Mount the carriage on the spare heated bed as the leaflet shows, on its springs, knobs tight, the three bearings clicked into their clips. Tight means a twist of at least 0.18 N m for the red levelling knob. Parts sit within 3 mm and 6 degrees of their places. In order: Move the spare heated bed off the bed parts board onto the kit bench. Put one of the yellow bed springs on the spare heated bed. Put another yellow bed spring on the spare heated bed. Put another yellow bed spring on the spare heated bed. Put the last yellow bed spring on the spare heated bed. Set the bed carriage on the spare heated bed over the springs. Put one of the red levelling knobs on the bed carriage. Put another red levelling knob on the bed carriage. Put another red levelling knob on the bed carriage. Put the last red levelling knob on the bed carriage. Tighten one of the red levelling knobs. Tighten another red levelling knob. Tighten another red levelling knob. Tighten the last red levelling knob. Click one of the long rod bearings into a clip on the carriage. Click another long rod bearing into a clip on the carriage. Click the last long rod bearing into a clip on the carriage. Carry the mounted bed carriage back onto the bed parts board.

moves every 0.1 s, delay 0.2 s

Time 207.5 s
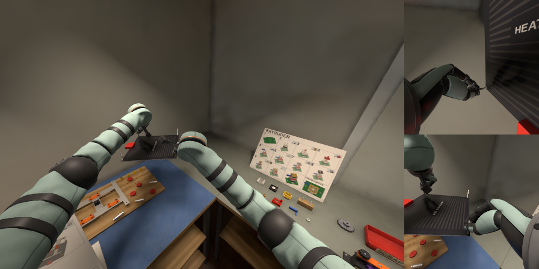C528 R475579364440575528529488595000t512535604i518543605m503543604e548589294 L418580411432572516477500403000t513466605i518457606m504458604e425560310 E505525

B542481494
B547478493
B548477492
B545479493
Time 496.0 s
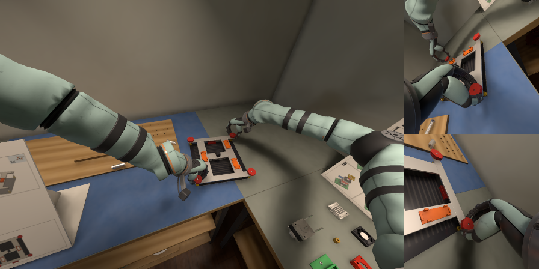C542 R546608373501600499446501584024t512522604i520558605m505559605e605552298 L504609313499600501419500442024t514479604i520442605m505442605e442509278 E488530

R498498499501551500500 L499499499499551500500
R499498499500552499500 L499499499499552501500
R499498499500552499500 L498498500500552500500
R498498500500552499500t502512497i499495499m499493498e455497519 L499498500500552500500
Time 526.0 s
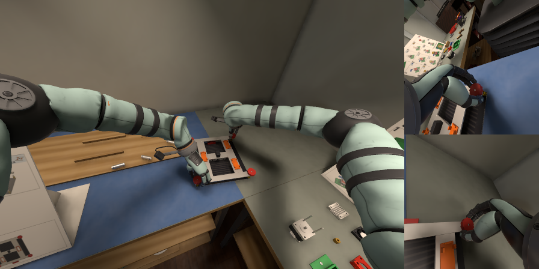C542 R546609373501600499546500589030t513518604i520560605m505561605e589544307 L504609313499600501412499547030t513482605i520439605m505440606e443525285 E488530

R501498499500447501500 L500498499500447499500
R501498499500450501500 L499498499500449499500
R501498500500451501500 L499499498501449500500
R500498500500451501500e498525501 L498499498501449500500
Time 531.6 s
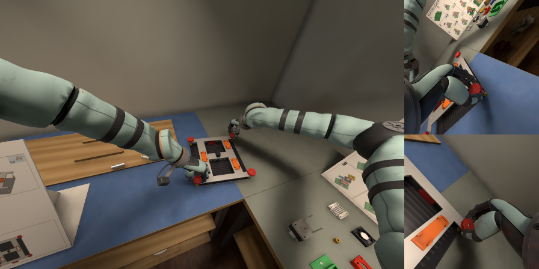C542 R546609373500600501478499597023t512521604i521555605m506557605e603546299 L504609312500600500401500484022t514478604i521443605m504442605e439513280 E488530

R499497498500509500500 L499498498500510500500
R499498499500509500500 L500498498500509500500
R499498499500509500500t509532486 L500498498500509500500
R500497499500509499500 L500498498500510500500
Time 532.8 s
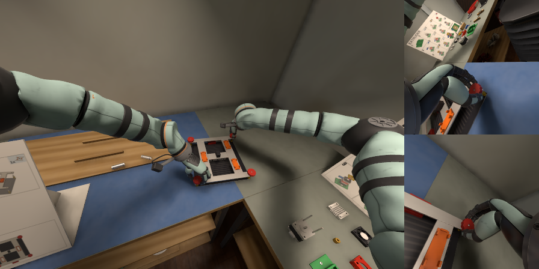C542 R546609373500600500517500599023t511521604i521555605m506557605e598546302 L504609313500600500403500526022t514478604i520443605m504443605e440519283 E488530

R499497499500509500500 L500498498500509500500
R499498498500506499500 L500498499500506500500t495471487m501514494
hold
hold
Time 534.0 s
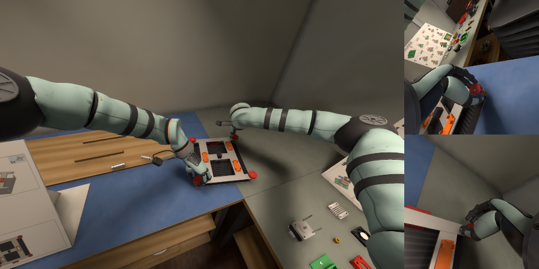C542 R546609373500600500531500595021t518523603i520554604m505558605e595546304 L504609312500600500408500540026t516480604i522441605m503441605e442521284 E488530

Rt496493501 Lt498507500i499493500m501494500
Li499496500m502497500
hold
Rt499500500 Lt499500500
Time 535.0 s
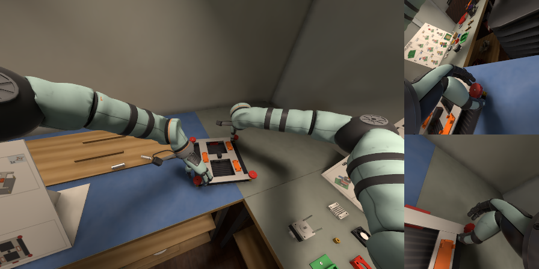C542 R546609373500600500531500595044t513511605i520567606m505567605e596546304 L504609312500600500408500540043t513489604i520433606m505433605e442521284 E488530

R503498496500493500500
R500498498500486500500e507499496
R499498499500487500500
R499498499500491500500
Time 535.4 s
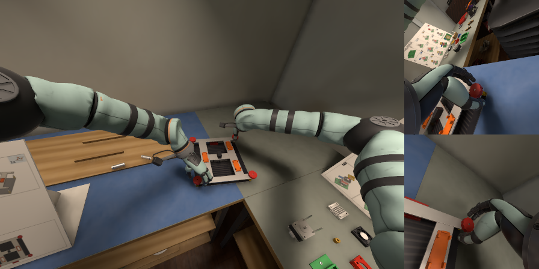C542 R548609371500600500526500596044t513511605i520567606m505567605e599546302 L504609313500600500408500540043t513489604i520433606m505433605e442521284 E488530

hold
hold
R499498498500499500500
hold
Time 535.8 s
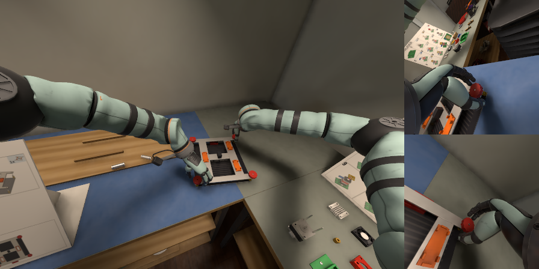C542 R548609371500600500513500599044t513511605i520567606m505567605e601545300 L504609312500600500408500540043t513489604i520433606m505433605e442521284 E488530

R500498499
hold
hold
hold
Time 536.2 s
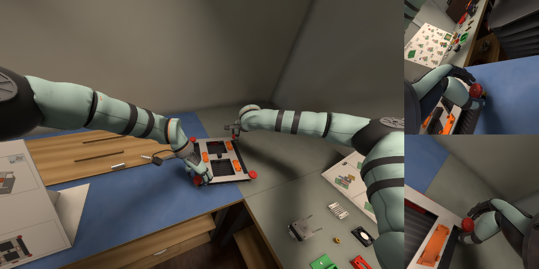C542 R549609371500600500512500599044t513511605i520567606m505567605e602545300 L504609312500600500408500540043t513489604i520433606m505433605e442521284 E488530

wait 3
Rt500503500i500497500m500497500 Lt500498500i500502500m500502500
R499498499t500508500i500492500m500492500 Lt500492500i500508500m500505500
R499498499500501500500t500512500i500488500m500488500 Lt500493500m500505500
Rt500512500i500487500m500488500 Lt500495500m500505500
Rt500510500i500494500m500497500 Lt500496500i500505500m500505500
Rt500505499i499496499m500496499 Lt500496500i500503500m500505500
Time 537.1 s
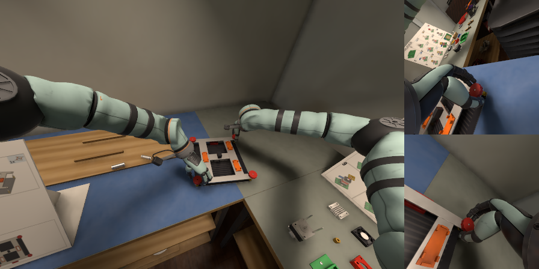C542 R549609371500600500512500599031t513517605i520560606m505561606e601545300 L504609312500600500408500540033t513484605i520438606m505437605e442521284 E488530

Rt501517494i498491497m500491496 Lt500498499m500501499
Rt503528488i497485494m499485493 Lt501488497i499507498m500505498
R499499498500501500500t503531487i497483494m499483493 Lt502479493i499511496m500509496
R499498498t504532487i497482494m499483493 Li499511497
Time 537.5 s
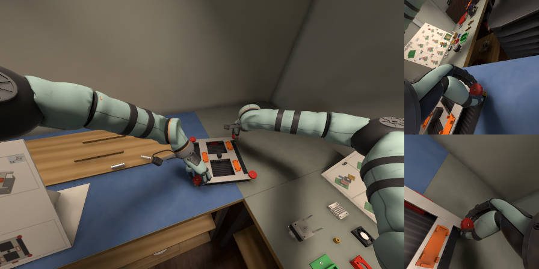C542 R548609371500600500513500599024t513521605i521557606m506559606e601545300 L504609312500600500408500540027t513481605i520441606m505441605e442521284 E488530

R499497499500504500500t504531487 Lt502480494i499512497m499509497
R499497499500507500500m500483493
R500498498501507500500 Lt502481495
R500498498501507500500 Lt502483495i498510497m500507498
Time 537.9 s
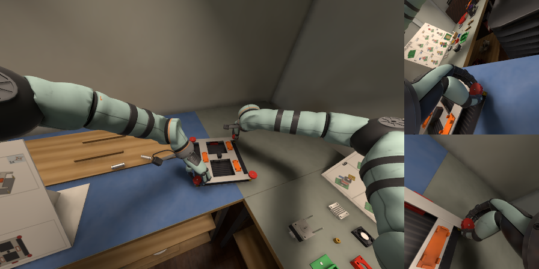C542 R548609371500600500516500599022t512522604i520556606m505557605e601545300 L504609312500600500408500540024t513479604i521442605m506442604e442521284 E488530

R499498498500508500500 Lt502486496i498509498m500506498
R499498499500508500500 Lt502488497i498507498m500505499
R499498499500508500500t508532486 Lt502490498i499506499m500504499
R500498498500508500500 Lt502491498m500503499
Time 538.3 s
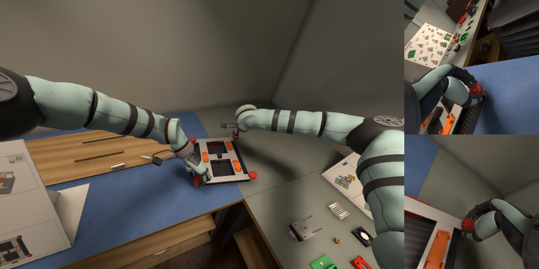C542 R548609371500600501527500596022t509522604i521555606m505558605e599545302 L504609312500600500408500540024t512479604i520442605m505442605e442521284 E488530

R500498498500508500500t510531487i497485494 Lt502491498
R499498499500508499500 Lt502491498
R499498499500508499500
R499498498500508500500t513531487i497486495
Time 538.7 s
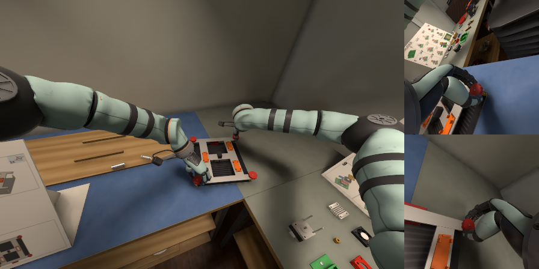C542 R549609371500600500538500593022t508522604i521554605m506558606e597545303 L504609312500600500408500540025t512480604i520442606m505442605e442521284 E488530

hold
R499497498500502500500
Rt516531487 Lt502489498
hold
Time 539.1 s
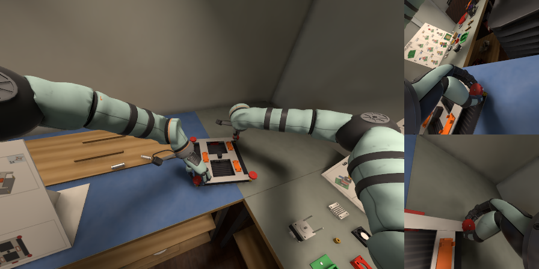C542 R548609371500600500546500589022t506522604i521554605m506558606e595545304 L504609312500600500408500540025t513480604i520442606m505442605e442521284 E488530

hold
R500498499
Rt504528488i498487495m499481492
Rt494516493i499491497m499485494 L500498499t501491498
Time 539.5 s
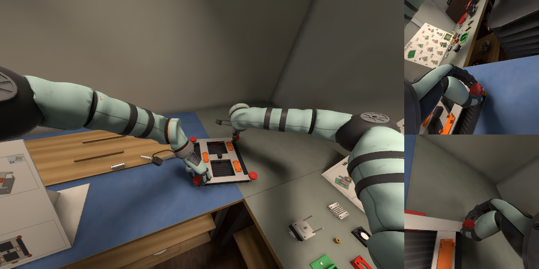C542 R548609370500600500546500589019t517524604i520552605m506558606e595545304 L504609312500600500408500540025t513480604i520442606m505442605e442521284 E488530

Rt494507497
Rt494505499i499492498m499490497 Lt500492498m500502500
Rt495502500i499492498m500491497 Lm500501500
Rt495499502i500494499m500493498
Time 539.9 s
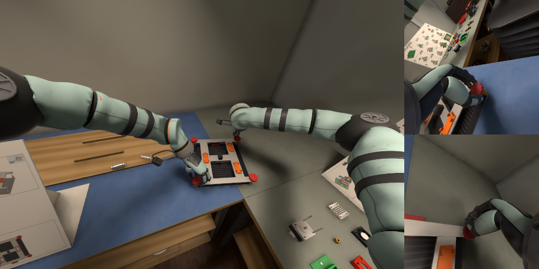C542 R549609371500600500547500588000t520542598i519548604m504551604e595545304 L504609312500600500409500540025t514480604i521442606m505443604e442521283 E488530

R499498498t495497502m501494498 L499498498
hold
Rt495499501m500494498
hold
Rm499494498
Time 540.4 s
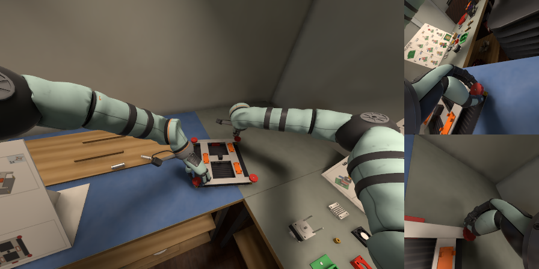C542 R549609371500600500547500588000t519539601i520547605m506549605e595545304 L503609312500600500409500540025t513480604i521442606m505443605e441520283 E488530

R499498498t495500500m500495498 Lt500490498
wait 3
R500498498
Rt496498501i500497499m499497499 Lt500495499i499503499
Rt496488503i500507501m500506501 Lt501500500i500501500m500501500
Rt496477503i501513501m500515501 Lt500501500i500499500m500499500
Rt496474502i500517500m500518500 Lt500502500i500498500m500498500
Rt497477501i500515500m500514500 L500499499t500502500i500497500m500497500
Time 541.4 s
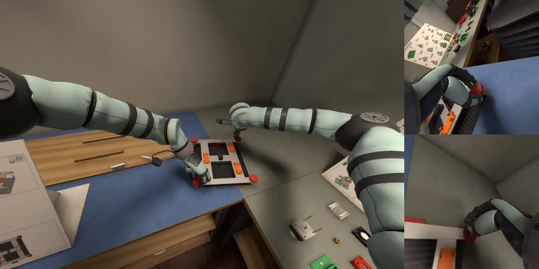C542 R549608371500600500547500588000t516537602i520547605m505549605e595545304 L504609312500600500408500540026t513481604i521442606m505442605e441520283 E488530

Rt499488500 Lt500502500i500497500m500496500
Rt500496500 Lt500507500i500492500m500493500
Rt500501500 Lm500494500
Lt500504500m500495500
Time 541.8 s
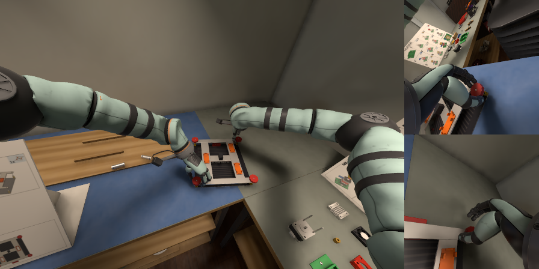C542 R549609371500600500547500588043t512511604i520565606m505566605e595545304 L504609312500600500408500540031t513483604i521439606m505440605e442521284 E488530

Li499499500
hold
hold
hold
hold
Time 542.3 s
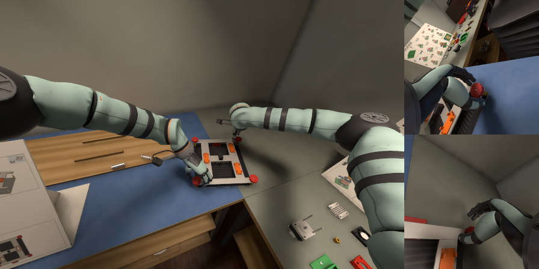C542 R549609371500600500547500588043t512511604i520567606m505567605e595545304 L504609312500600500408500540043t513489604i520433606m505433605e442521284 E488530

R499490498 L499490499
R497482498 L499482499500499500500
R485477495 L497476497500492500500
R471477491500498500500 L495473496500484500500
R455483487500497500500 L492475497500477500500
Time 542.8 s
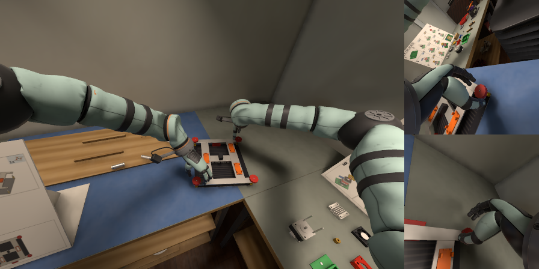C542 R548604371500600500547500588043t512512604i520567606m505567605e595543304 L503604312500600500408500538043t513489604i520433606m505433605e441518282 E488530

R444492485500497500500 L490480496500471500500
R443496485500497499500 L490482496500469500500
R448497486500498500500 L491482496500470500500
R462497489500498500500 L492483496500471500500
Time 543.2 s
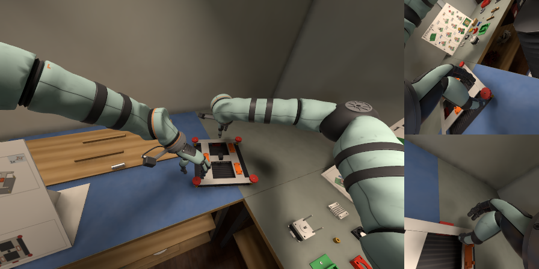C542 R528599366500600500543500590043t512512604i520567606m505567605e585540308 L500595311500600500400500501043t513489604i520433606m505433605e436506276 E488530

R476497492 L493484496500474500500
R489498495 L496488497500481500500
L497493498500488500500
L498496499
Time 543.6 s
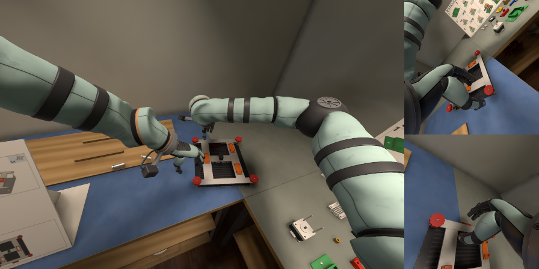C542 R513598362501600500541500591043t512512604i520567606m505567605e572540311 L497588310500600500408500460043t513489604i520433606m505433605e436495267 E488530

L499498499500499501500
hold
hold
hold
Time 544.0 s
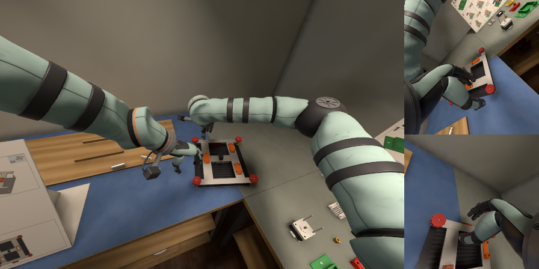C542 R513598362501600500541500591043t512512604i520567606m505567605e571540311 L496587310500600500411500453043t513489604i520433606m505433605e438492264 E488530

hold
L501498499
R501498499 L501499499
hold
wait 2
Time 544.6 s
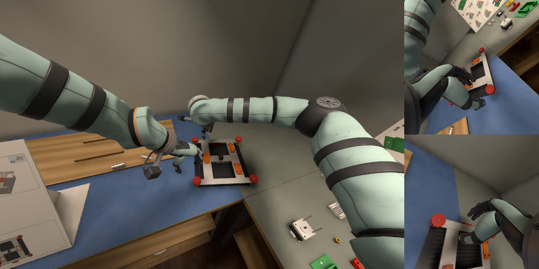C542 R513598362501600500541500591043t512512604i520567606m505567605e571540311 L497587310500600500411499454043t513489604i520433606m505433605e438492264 E488530

L500498499500500499500
L502498499500499498500
L504499500499498495500
L507498500498497492500
L509497502497496489500
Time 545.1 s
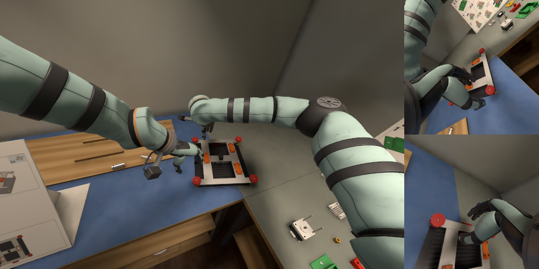C542 R513598362500600500541500591043t512512604i520567606m505567605e571540311 L497587310501600500412501453043t513489604i520433606m505433605e437492264 E488530

L509495505496494485500
L507492508495492482500
L503489513495490480500
L495487519495486479500
